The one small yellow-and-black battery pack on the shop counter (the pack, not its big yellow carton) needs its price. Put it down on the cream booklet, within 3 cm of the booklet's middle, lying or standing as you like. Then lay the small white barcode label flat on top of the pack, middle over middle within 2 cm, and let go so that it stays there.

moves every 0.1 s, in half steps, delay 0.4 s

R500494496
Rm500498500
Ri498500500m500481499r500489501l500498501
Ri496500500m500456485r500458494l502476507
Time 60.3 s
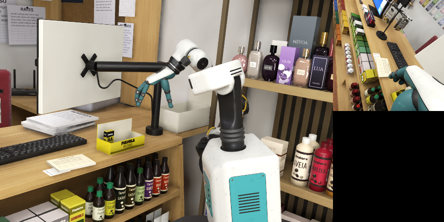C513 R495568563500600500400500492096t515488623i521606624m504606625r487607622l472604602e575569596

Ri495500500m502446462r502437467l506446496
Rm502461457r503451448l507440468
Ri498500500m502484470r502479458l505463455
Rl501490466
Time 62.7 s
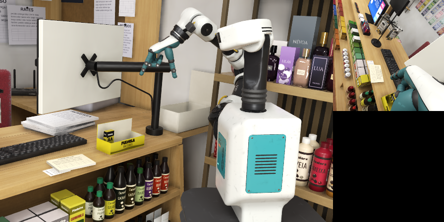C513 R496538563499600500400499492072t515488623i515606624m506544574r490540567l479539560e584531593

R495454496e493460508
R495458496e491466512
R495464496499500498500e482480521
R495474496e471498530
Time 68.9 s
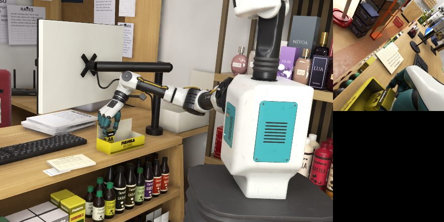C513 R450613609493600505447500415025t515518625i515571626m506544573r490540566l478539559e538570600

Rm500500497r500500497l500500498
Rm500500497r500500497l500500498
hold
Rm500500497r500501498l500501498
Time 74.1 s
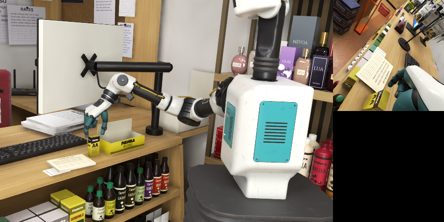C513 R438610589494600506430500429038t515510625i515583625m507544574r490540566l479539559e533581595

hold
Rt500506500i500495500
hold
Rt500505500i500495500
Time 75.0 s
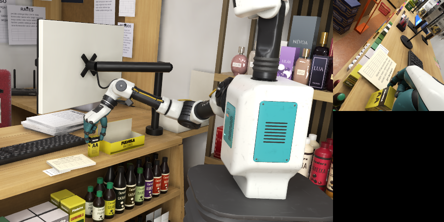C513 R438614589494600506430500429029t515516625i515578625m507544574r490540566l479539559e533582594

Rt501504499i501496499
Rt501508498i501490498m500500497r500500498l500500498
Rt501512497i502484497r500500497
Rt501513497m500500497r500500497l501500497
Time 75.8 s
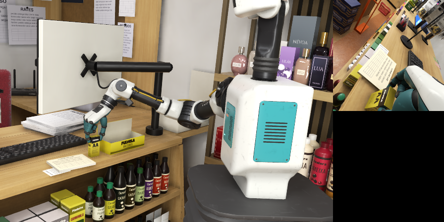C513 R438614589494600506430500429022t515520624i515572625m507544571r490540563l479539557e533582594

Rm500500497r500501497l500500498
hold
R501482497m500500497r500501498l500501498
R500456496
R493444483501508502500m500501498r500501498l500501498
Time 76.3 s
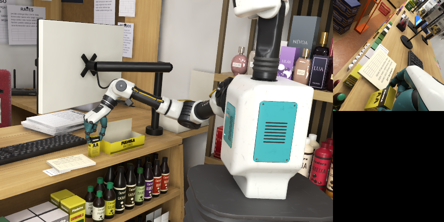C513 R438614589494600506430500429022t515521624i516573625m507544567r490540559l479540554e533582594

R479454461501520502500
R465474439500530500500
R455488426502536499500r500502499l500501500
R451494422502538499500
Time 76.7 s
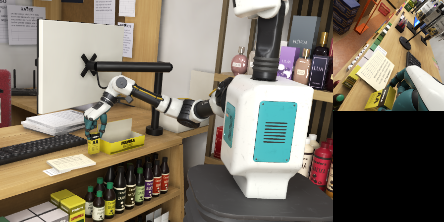C513 R437608588494600506428500430022t515521624i516573625m507544564r490541557l478541552e532581595

R451496422501540502500
R458506432501534502500
R472520449501526502500
R484530470502516499500
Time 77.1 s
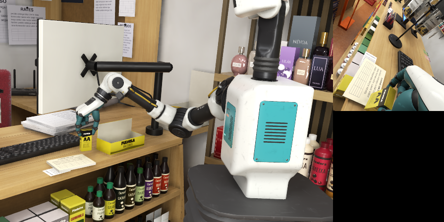C513 R429605575496600508414500449023t515521624i516573625m507545563r490543556l478542551e521593582

R495530487
R500520496
R502508499
hold
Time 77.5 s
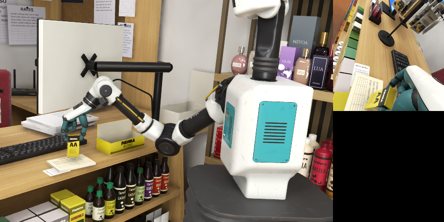C513 R422609565497600508406500466023t515521624i516573625m507545563r490543556l478542551e513603565

hold
hold
Rt500507499i500493499
R504496498t501500500i500499500
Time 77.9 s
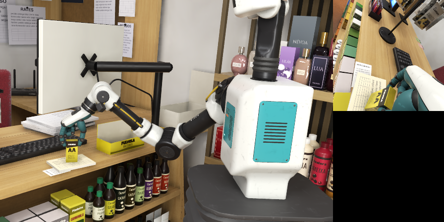C513 R422612564497600509406500467023t515521624i516573625m507545563r490543556l478542551e513604564

Rt500498500i500502500
Rt500496500i501504500
Rt499491500i500509500m500499503r500499502l500499501
Ri500508500m500499506r500496504l501498505
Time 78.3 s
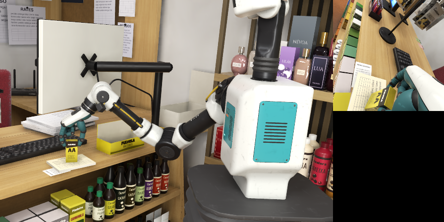C513 R422612564497600509406500467023t515520624i515573625m507545563r490543556l478542551e513604564

Rm500500506r500499505l500499503
Rm500500506r500499503l501499505
Rm500500505r499501504l501499504
hold
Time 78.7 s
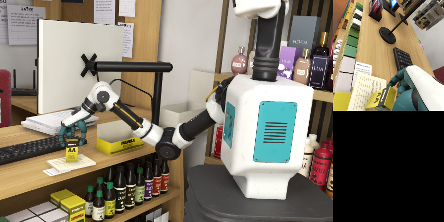C513 R422612564497600509406500467035t515512624i515582625m507544566r490542558l478541553e513604564

R505480493499500503500r500500503l500500502
R515452485500502504500m500500501r500500502l500500501
R520440478501506511500t500505500i499495500r500499503
R522454474501514522500r500499502
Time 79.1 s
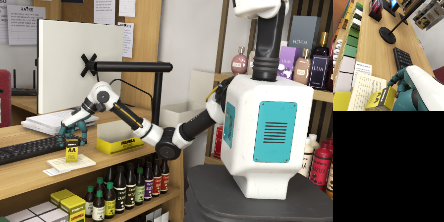C513 R422612564497600509406500467038t515510624i515583625m507544573r490541563l479539558e513604564

R523478471500520530500t501505500i500495500
R520492471498522533500t500504500i500495500
R515500469498522533500t500504500i500495500
R510506467498522533500
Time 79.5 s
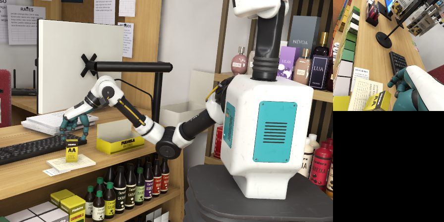C513 R425603561490599509404493471033t515513624i515579625m507544574r490540566l478539559e515605565

R507512467499522535500t500501500
R505518468500522534500t501505499i501494499m500500499r500500499
R503524469500522534500t500502500i500498500m499500500r500500499
R499528469500522534500t501507499i501493499m500500499r500500498l500500499
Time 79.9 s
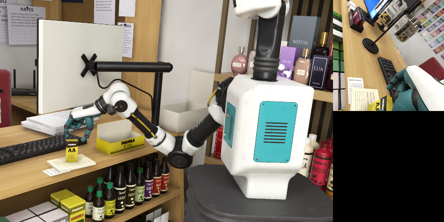C513 R427603555469594511405470487026t515518624i515574625m507544574r490540566l478539559e526614560

R497532470499522535500t500499501i500503501m500500501r500500501l500500501
R494536472499522535500r500500501
R492538473500520534500
R491538475501518531500
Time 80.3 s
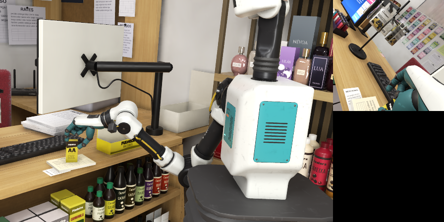C513 R426607549449584517414448501020t515522624i515570625m506544573r490540565l478539559e536625542

R494536476501514527500
R495534478502510524500
R495532478501508522500
R495530478502506520500
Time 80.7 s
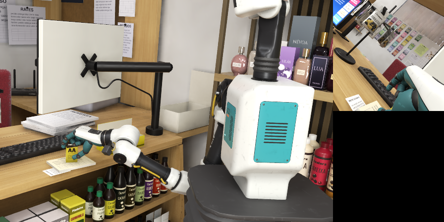C513 R424614545434571525430430513023t515520625i515573626m506544574r490540566l478539560e545630526

R495528478502506520500
R497530477502504520500
R498532476503502521500
R500536475502500524500
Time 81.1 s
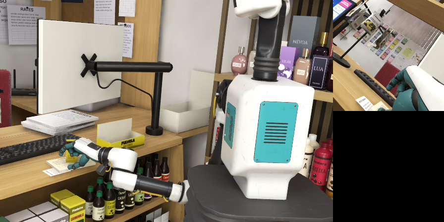C513 R423621541426560531442420516023t515520625i515573626m506544574r490540566l478539560e549630526

R499538478502496524500
R500534479502494520500
R500522487501494515500
R500510491
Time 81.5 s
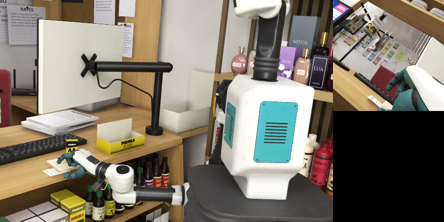C513 R422628536419548534455412516023t515520625i515573626m506544574r490540566l478539560e550630530

hold
hold
hold
R490500510
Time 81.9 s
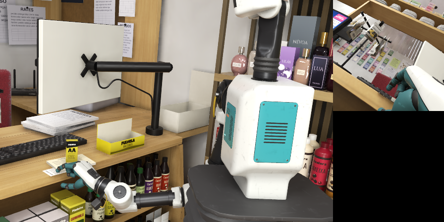C513 R422633533413539532464408514023t515520625i515573626m506544574r490540566l478539560e549630532

R478504519
R471504522502500499500
R475506521
R484508513
R495510503500502500500
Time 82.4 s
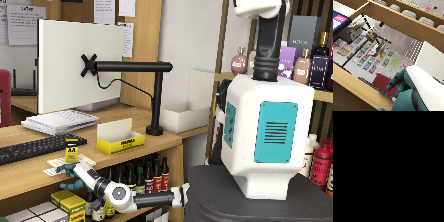C513 R420634535413539532464408514023t515520625i515573626m506544574r490540566l478539560e547629534

R504506495
R508500493
R510498493
R507496492t500507500i500493500
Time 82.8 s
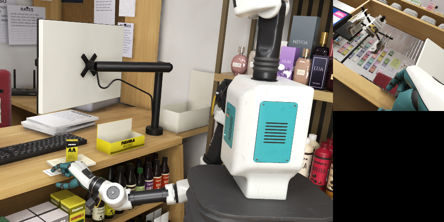C513 R416636538414539532463408513023t515520625i515573626m506544574r490540566l478539560e543628535

R505492493503500505500
R502486495505500513500t500506499i500492499
R502482495508498519500t500505500i500491499
R500478496506498519500t500503499i500495499m500500499r500500499l501500499
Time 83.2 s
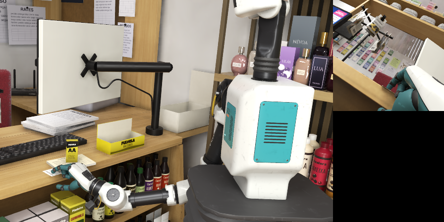C513 R417636538414539533464408513024t515520625i515575626m506544574r490540566l478539560e544629534

R501480497506500515500t500503500i500497500m500499500r500501500l501500500
R501484497504500511500i500497499m500500499r500500499l500500499
Ri500499500m500500501r500500501l500499500
Rt500501500i500498500m500500499r500500499l500500499
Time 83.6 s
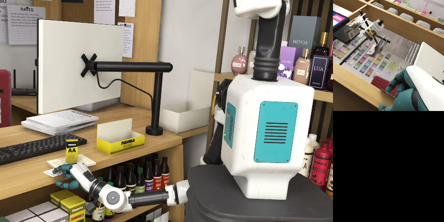C513 R417634537411530533472405510011t515528624i515565625m506544574r490540566l478539560e543628535

R501496497501500502500t499500500i500502500m500500501r500500501l501500500
Rt500503499i500498499m500500499r500500499l500500499
Rt499504500i500496500m500500501r500500501l500500501
Rt500504500i500498501
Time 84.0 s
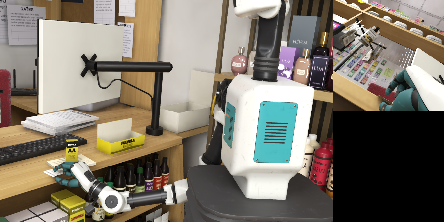C513 R417632537409523534478403508008t516530624i515563625m506543574r490540566l479539559e542628535

Ri500498501
Rt500504500i500496500
Ri501494500
Rt500504500i501494500
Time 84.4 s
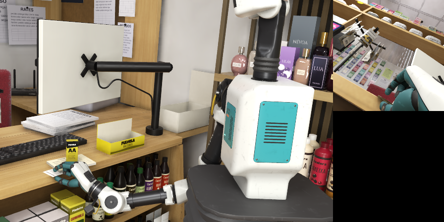C513 R417631536409522534479403508003t515533624i516561625m507543574r490540566l479539559e542628535

Rt500504500i501494500
Rt500504500i501494499
Rt500504500i501494498
Rt500506500i501494498
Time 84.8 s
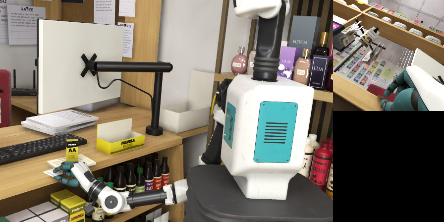C513 R417631536409522534479403508000t515537624i516556626m507543575r490540566l479539560e542628535

Rt500507500
Rt500505498i500496499m500500499r500500499l500500499
Rt501505498i501494499m500500497r500500498l500500498
Rt501507498i501492498r500500497
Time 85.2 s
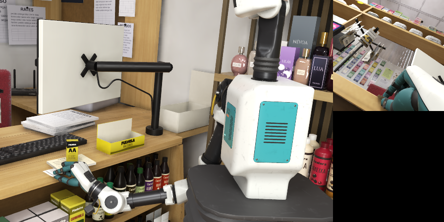C513 R417631536409522534479403508000t515539625i517553626m507543575r490540566l479539560e542628535

R500496500m500500497l501500498
hold
R498498501r500501499
hold
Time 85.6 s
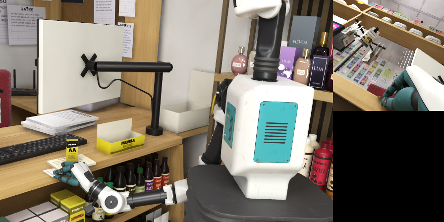C513 R417631536409522534479403508000t514539626i517552626m507543573r490540565l478539559e542628535

hold
R499492503490500503500
R500486504479500507500
R500482504472500511500
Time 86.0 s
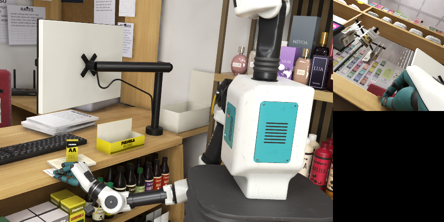C513 R417631536409522534479403508000t514541626i516553626m507543570r490541563l479539557e542628535

R500480504472502511500
R498478496478502510500
R496476489484500509500
R492478481488500507500
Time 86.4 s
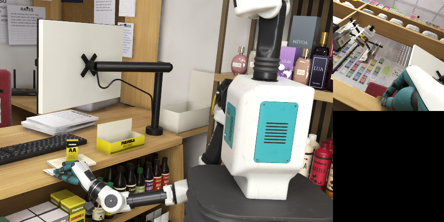C513 R417630537408523531482403519000t515540626i517552626m507543570r490541563l479539557e542628534

R493478479490500503500
R494478476492500502500
R494478476492500502500
R494478476491500505500
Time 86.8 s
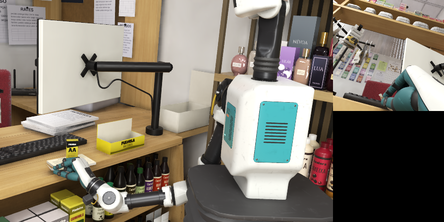C513 R416626536407522529488406532000t514540626i516552626m507543570r490541563l479539557e540628531

R495478478491500505500
R495478478493500504500
R494480481493500504500
R497488486
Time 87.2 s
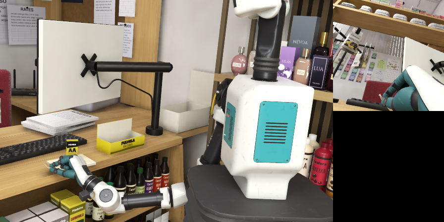C513 R415623531406522527490408537000t514540626i516552626m507543570r490541563l479539557e539628526

hold
hold
hold
R503470505506506499500
